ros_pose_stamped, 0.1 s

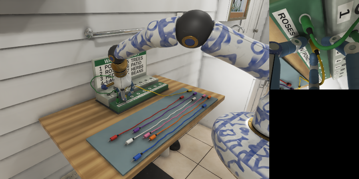R 613 247 58, 25 -26 -93, 78 -51 35, 30, tips 0 -22 146, 20 12 147, -20 11 147. Base. Camera -53 631 446, 76 -50 -42, -56 -83 -1
pose: {position: {x: 0.6132, y: 0.2466, z: 0.0581}, orientation: {x: 0.868, y: 0.461, z: 0.052, w: 0.176}}
gripper: {position: 0.0296}
thumb: {thumb_x: 0.0000, thumb_y: -0.0224, thumb_z: 0.1461}
index: {index_x: 0.0195, index_y: 0.0118, index_z: 0.1466}
middle: {middle_x: -0.0203, middle_y: 0.0112, middle_z: 0.1466}
base: {forward: 0.0000, left: 0.0000, turn_left: 0.000}

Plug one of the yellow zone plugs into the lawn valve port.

pose: {position: {x: 0.6131, y: 0.2463, z: 0.0575}, orientation: {x: 0.868, y: 0.461, z: 0.051, w: 0.176}}
gripper: {position: 0.0302}
thumb: {thumb_x: 0.0000, thumb_y: -0.0235, thumb_z: 0.1458}
index: {index_x: 0.0198, index_y: 0.0122, index_z: 0.1463}
middle: {middle_x: -0.0212, middle_y: 0.0120, middle_z: 0.1462}
base: {forward: -0.0001, left: -0.0001, turn_left: 0.000}
